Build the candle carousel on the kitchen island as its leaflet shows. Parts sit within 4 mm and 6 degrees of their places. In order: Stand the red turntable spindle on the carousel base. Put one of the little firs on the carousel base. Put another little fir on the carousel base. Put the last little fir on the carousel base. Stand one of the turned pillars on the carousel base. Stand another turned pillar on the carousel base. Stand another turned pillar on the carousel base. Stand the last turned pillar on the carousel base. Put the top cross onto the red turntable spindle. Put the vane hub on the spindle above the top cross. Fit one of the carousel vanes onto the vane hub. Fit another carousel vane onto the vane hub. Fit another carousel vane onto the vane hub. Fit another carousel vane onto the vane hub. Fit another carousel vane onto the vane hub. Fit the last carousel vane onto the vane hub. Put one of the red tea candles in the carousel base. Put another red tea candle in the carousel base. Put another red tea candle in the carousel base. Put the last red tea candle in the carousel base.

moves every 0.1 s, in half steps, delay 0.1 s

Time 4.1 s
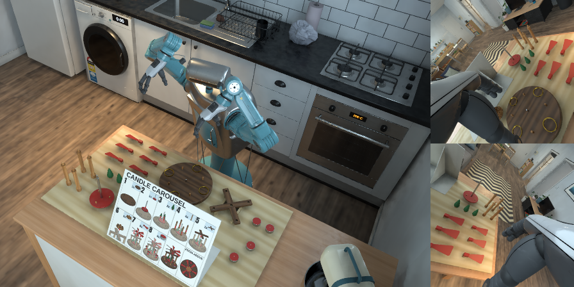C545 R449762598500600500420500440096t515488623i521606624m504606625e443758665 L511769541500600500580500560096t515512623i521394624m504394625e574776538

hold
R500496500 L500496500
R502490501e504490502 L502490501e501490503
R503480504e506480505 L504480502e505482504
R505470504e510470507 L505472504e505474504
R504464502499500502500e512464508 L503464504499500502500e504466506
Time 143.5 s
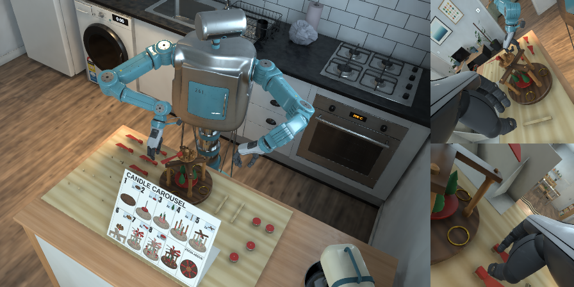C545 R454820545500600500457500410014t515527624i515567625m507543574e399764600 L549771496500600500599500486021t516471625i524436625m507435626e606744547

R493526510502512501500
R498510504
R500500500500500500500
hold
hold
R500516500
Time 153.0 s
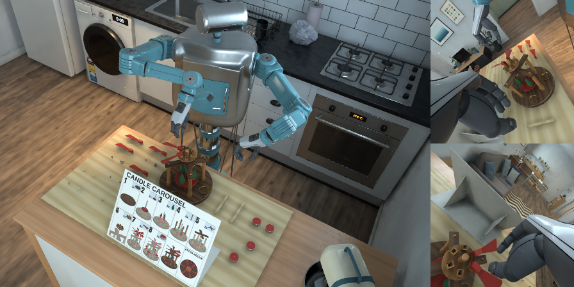C545 R483759525500600500450500413010t515529624i516564625m506543574e429713578 L549759496499600500599501486021t516471625i524436625m507435626e601739547

R500458500e504456506 L501458498e486466502
R500458500e504454506 L501458498e486466502
R500460500e505456504 L500460500e488466503
R500458500e505454504 L500458500e488464503
R501458498e505454504 L500458500e486464502
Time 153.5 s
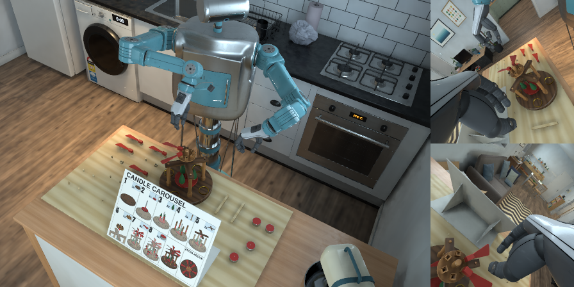C545 R483748525500600500450500413010t515529624i516564625m506543574e430701580 L549748496500600500599500486021t516471625i524436625m507435626e597730547

R500460500e505454504 L498460499e486466502
R500468500e503460504 L498466499e486470502
R498478499e502470501 L500480500e488482501
Le491496500
hold
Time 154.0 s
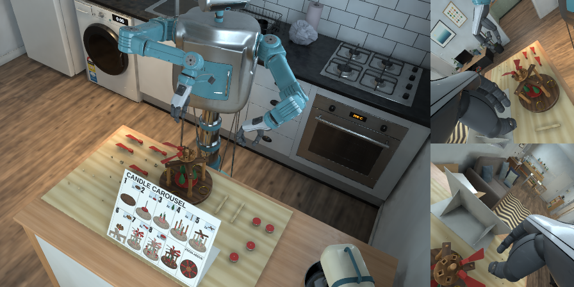C545 R483741525500600500450500413010t515529624i516564625m506543574e430693580 L549741496500600500599500486021t516471625i524436625m507435626e594724548

hold
hold
hold
hold
B507503499
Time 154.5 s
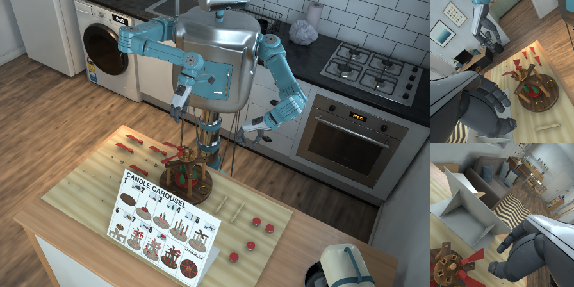C545 R483741525500600500450500413010t515529624i516564625m506543574e430693580 L549741496500600500599500486021t516471625i524436625m507435626e594724547

B520508498
B531512497
R502506487502500501500 B534513497
B527510498
hold
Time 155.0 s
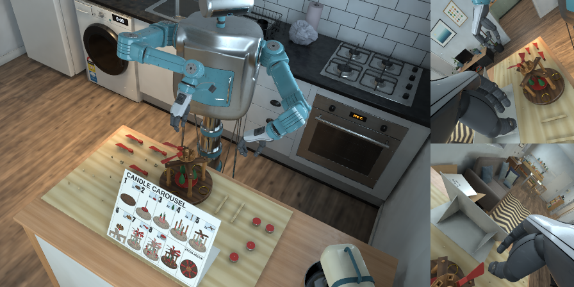C545 R484742508500600500449500414010t515529624i516564625m506543574e432693566 L550742478500600501599500485021t516471625i524436625m507435626e595724532

hold
L498492514498500499500
R501498503 L499498502
hold
hold
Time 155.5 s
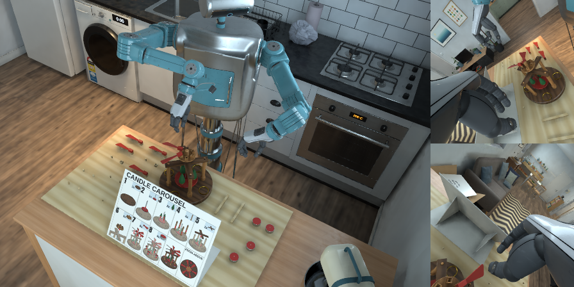C545 R484741510500600500449500414010t515529624i516564625m506543574e432693566 L550741480500600500599500485021t516471625i524436625m507435626e595724532

hold
hold
hold
hold
R487516505t500497500i499503500 L500520509
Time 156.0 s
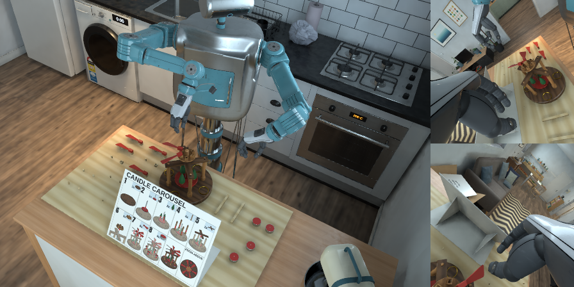C545 R484741510500600500449500414010t515529624i516564625m506543574e432693566 L550741480500600500599500485021t516471625i524436625m507435626e595724532

R471532515 L499542521
R452554526 L498570537
R437572530i500501500 L499588544500498500500
R425586531 L499598548
R423590532 L499594548
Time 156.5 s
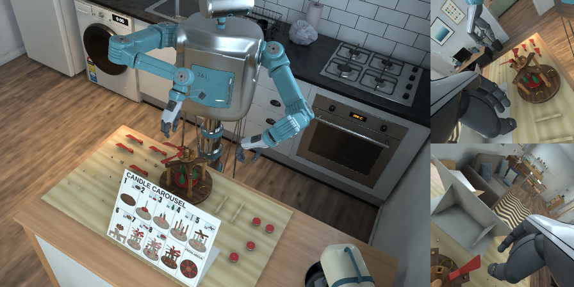C545 R471756516500600500449500414014t515526624i515567625m506543574e419700571 L549760490500600500599500486021t516471625i524436625m507435626e604740539

R424592535 L500572538
R426596535 L500548524
R433600534 L499524511
R440606533
R451610532500498500500
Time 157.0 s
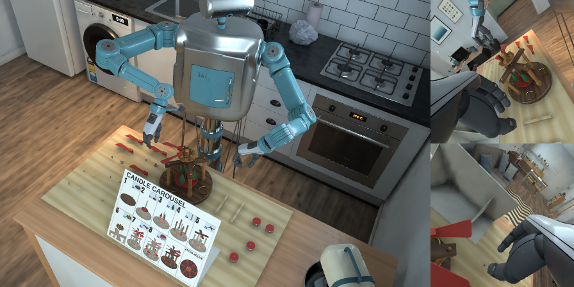C545 R453782525500600500449500414014t515526624i515567625m506543574e404714582 L549771495500600500599500486021t516471625i524436625m507435626e608747544

R459614529
R466618524
R474620517
R480614510 L500500500
R485602504500500500500
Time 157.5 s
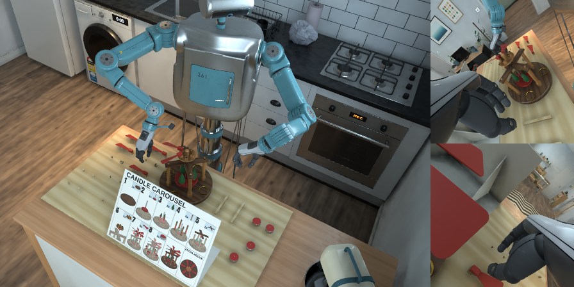C545 R444813530500600500450500413014t515526624i515567625m506543574e402730587 L549771495500600500599500486021t516471625i524436625m507435626e608747544

R491576500
R496550500
R498524499
hold
R498500499
